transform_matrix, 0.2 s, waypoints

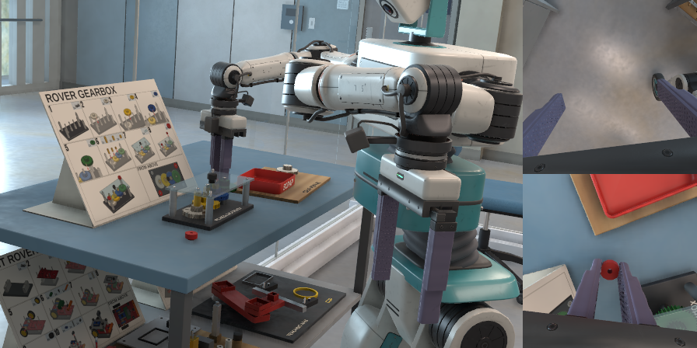R 341 -444 892, 0 0 -100, -42 91 0, 23. L 314 516 994, 0 0 -100, 0 -100 0, 128. Base. Camera 756 1340 1351, -27 -93 -23, -96 26 8
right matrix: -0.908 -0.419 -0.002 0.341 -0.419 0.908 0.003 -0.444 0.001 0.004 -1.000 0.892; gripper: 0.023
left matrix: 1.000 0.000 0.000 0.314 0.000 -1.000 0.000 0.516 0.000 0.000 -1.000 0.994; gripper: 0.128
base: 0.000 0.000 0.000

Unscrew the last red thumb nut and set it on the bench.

right matrix: -0.907 -0.422 0.004 0.341 -0.422 0.907 0.003 -0.444 -0.005 0.001 -1.000 0.871; gripper: 0.000
left matrix: 1.000 0.000 0.000 0.314 0.000 -1.000 0.000 0.517 0.000 0.000 -1.000 0.994
